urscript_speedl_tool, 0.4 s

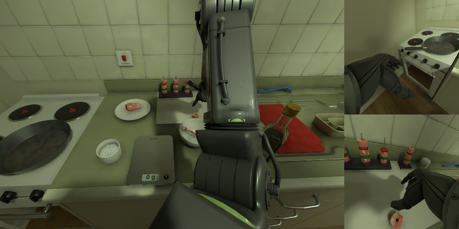R 132 422 612, -34 91 23, 55 0 83, 34, tips 12 7 104, 12 71 105, 6 36 62, -8 34 55, -18 33 48. L -501 287 -118, 17 88 44, 93 0 -37, 72, tips 13 3 104, 18 -82 105, 4 -82 105, -11 -82 102, -23 -83 89. Base. Head -58 40. Camera 499, 0 64 77, 100 0 0

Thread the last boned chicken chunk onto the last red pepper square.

speedl(in_tool([-0.067, -0.077, 0.015, 0.01, 0.00, -0.03]), a=5) # right
rq_move(147) # right
set_thumb([0.000, 0.000, 0.000]) # right
set_index([0.000, 0.000, 0.000]) # right
set_middle([-0.003, 0.000, 0.002]) # right
set_ring([0.000, 0.000, 0.000]) # right
set_little([0.002, 0.000, 0.006]) # right
speedl(in_tool([-0.001, 0.000, 0.000, 0.00, 0.00, 0.00]), a=5) # left
rq_move(26) # left
set_thumb([0.000, 0.000, 0.000]) # left
set_index([0.000, 0.000, 0.000]) # left
set_middle([0.000, 0.000, 0.000]) # left
set_ring([0.000, 0.000, 0.000]) # left
set_little([0.000, 0.000, 0.000]) # left
set_base([0.000, 0.000, 0.000])
set_head([0.00, 0.00])
